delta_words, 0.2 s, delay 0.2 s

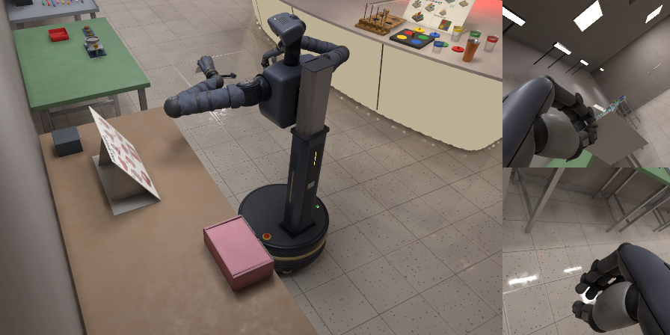R 127 1108 2188, 0 100 0, -95 0 30, 8, tips 15 35 124, 21 58 125, 4 59 125, -12 59 122, -28 61 109. L -218 1028 2069, -34 53 78, 21 85 -48, 0, tips 15 -43 123, 23 -54 125, 6 -54 124, -10 -43 56, -22 -42 51. Base. Camera 2045, 2 64 77, 100 -3 0

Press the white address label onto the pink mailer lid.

R right 0 open 1t500500500i500500500m500500500r500500500l500500500 L right 0t500491497i499505498m500505497r500501500l500500500 B380501490
